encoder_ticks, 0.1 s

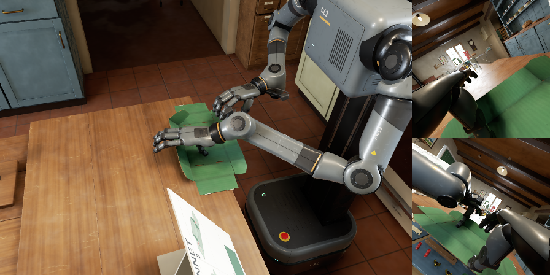R joints -6 51 -61 127 -61 -49 98, 399 -53 56, 56 23 -79, 79 14 60, 70, tips 17 4 124, 28 90 125, 6 90 124, -16 90 121. L joints 14 26 -46 102 -18 -45 62, 590 30 33, 39 -20 -90, -90 14 -42, 96, tips 17 37 106, 32 -129 106, 6 -131 108, -20 -130 104. Torso joints 652. Base. Camera 733 749 799, -22 -68 -70, -96 27 3
1983,2627,1354,3495,1351,1495,3158,70,17,4,124,28,90,125,6,90,124,-16,90,121,2209,2343,1527,3211,1848,1538,2752,96,17,37,106,32,-129,106,6,-131,108,-20,-130,104,652,0,0,2048

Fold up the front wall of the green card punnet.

1980,2624,1356,3481,1326,1503,3177,69,17,4,124,27,90,125,6,90,124,-16,90,121,2190,2331,1534,3183,1795,1580,2776,96,15,35,108,32,-129,106,6,-130,108,-21,-131,104,651,0,0,2048
